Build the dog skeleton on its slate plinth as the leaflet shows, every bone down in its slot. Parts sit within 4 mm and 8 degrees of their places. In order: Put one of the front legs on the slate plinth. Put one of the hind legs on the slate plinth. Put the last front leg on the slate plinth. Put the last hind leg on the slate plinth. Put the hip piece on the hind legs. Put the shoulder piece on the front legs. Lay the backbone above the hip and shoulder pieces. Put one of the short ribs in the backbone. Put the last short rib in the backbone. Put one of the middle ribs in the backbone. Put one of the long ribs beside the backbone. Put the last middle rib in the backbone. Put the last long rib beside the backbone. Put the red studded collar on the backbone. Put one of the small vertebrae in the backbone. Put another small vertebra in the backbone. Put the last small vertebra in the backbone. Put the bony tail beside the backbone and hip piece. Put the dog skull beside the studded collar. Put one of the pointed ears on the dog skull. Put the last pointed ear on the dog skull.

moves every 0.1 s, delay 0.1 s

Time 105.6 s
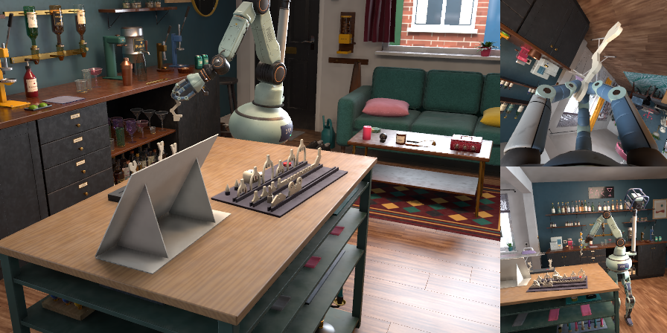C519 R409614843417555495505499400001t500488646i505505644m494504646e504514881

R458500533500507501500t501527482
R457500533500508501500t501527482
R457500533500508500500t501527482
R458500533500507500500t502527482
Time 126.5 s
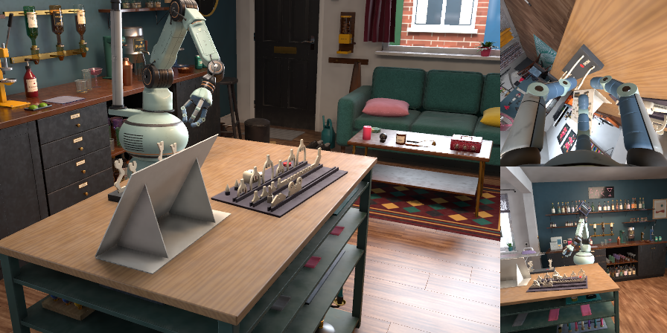C519 R442625767461573444591520464025t500479646i518510646m481510647e428520851

R527500549505502496500
R526501549505502496500
R527501550505503496500
R527501550505503496500
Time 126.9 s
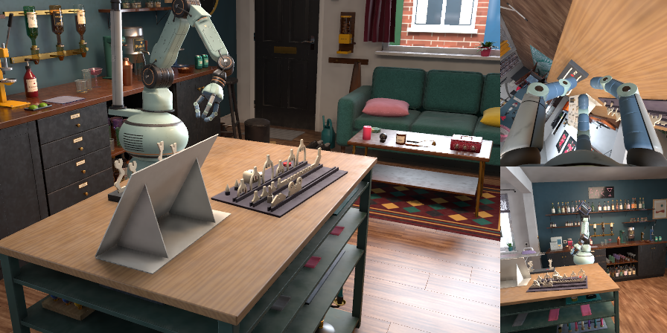C519 R454625788464579450591517462025t500479646i518510646m481510647e429517862

R527501548505502496500
R527501548505502496500
R527500550505503496500
R527501550505503496500
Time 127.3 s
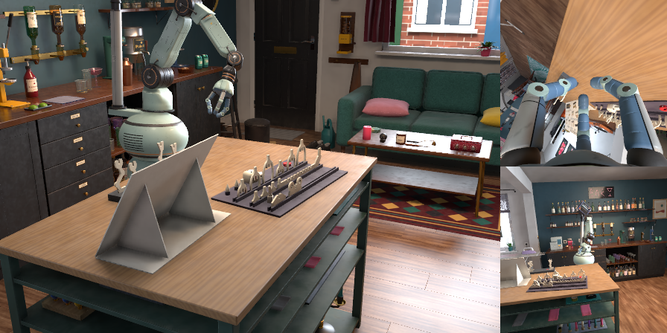C519 R465626809467583456590515460025t500479646i518510646m481510647e431516871

R527501549505502496500
R527501549505502496500
R527500549505503496500
R527501550505503496500
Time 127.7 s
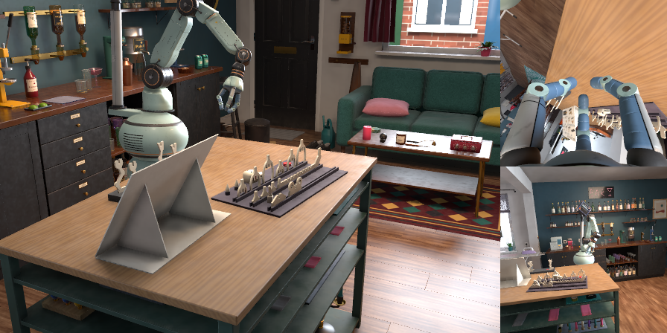C519 R477626830470588462590512458025t500479646i518510646m481510647e433516878

R527501549505502496500
R527501549505502495500
R527501549505503495500
R527501550505503496500
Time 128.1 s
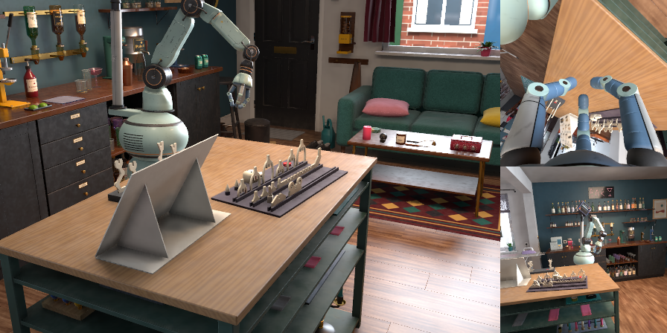C519 R487626849474591468589509456025t500479646i518510646m481510647e435517883

R527501550505502496500
R528502550505502496500
R527502549505502496500
R527502550505502496500
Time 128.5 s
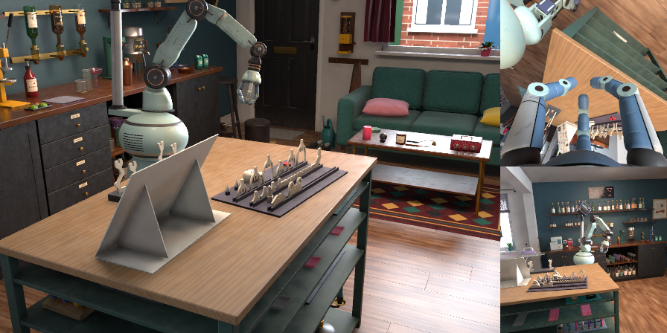C519 R499627873479594475588507453025t500479646i518510646m481510647e440521891

R527502550505503495500
R527503549504503495500
R527504548504502496500
R527504550505502496500
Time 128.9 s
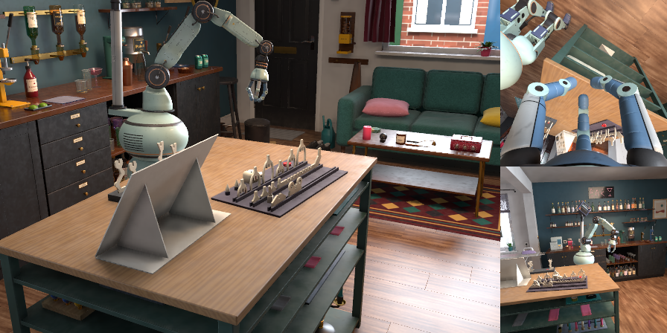C519 R511628894484597481587505450025t500479646i518510646m481510647e446526898

R526504550505502496500
R526503549505502495500
R527503549505502495500
R527503549505502496500
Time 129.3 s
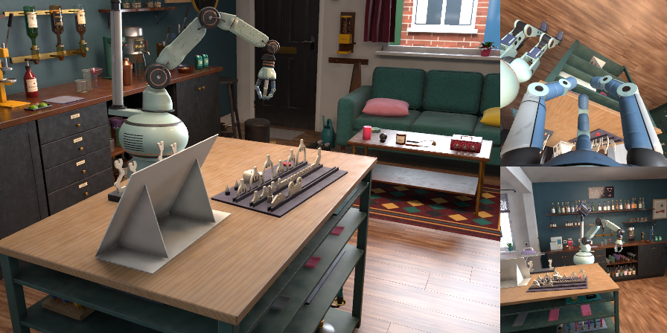C519 R521629913489598487585503448025t500479646i518510646m481510647e450531903

R526504549505503496500
R526504548504503495500
R527503549504502495500
R527503549505502496500
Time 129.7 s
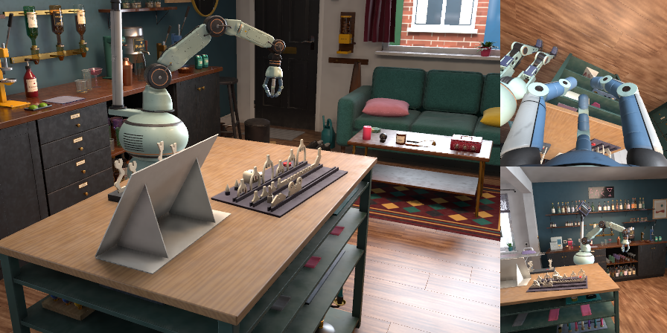C519 R534631937494600493583501445025t500479646i518510646m481510647e459545913

R525504546505502496500
R522504540504502496500
R516502530503501497500
R510501518502501498500
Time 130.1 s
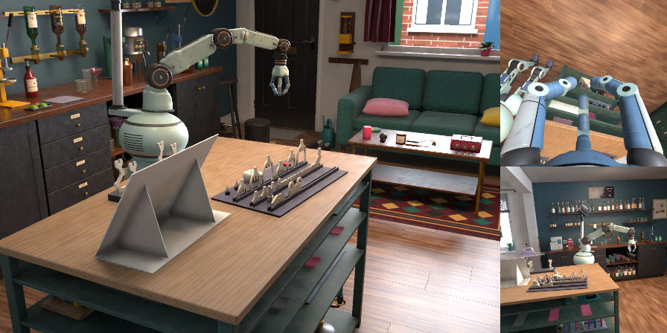C519 R543632954499600499582500442025t500479646i518510646m481510647e465560920

R505501509
hold
hold
hold
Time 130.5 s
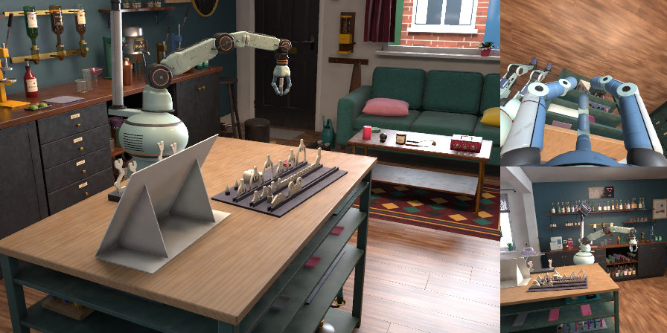C519 R545632957500600500581500442025t500479646i518510646m481510647e466563921

hold
B501500500
B510500501
B525499502
B538498503
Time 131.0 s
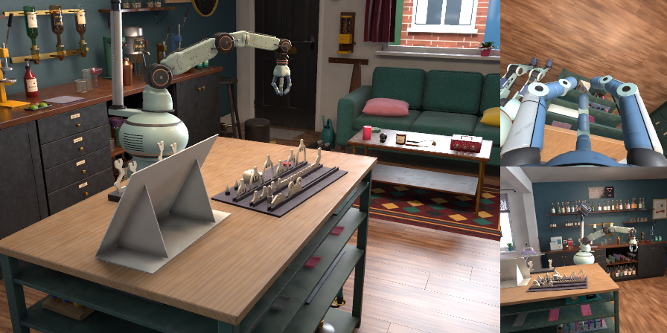C519 R545631958500600500582500442025t500479646i518510646m481510647e468563925

B543498503
B538498502
B524499501
B508500499
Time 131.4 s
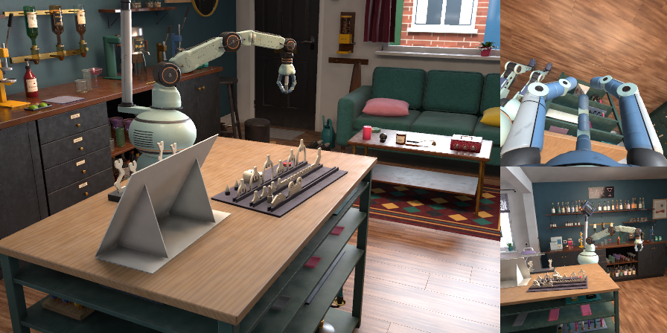C519 R554633975500600499582500443025t500479646i518510646m481510647e475563938

B501500495
B503500488
B508500481
B513500474
